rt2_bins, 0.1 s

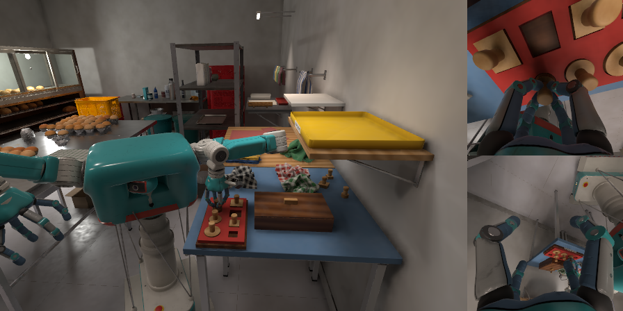R 497 -239 211, 7 42 -91, -72 65 24, 100, tips 0 -57 123, 56 0 123, 0 56 123, -56 0 123. L 320 227 56, -5 -1 -100, 100 -7 -4, 13, tips 0 13 122, 13 0 122, 0 -13 122, -13 0 122. Base. Camera 1055 -24 567, -85 37 -38, 41 91 -2

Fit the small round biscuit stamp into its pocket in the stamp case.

0 128 128 128 128 128 128 53 128 128 128 128 128 128 128 128 128 128 128 128 128 128 126 128 128 128 255 128 128 128 128 128 128 128 128 128 128 128 128 128 128 128
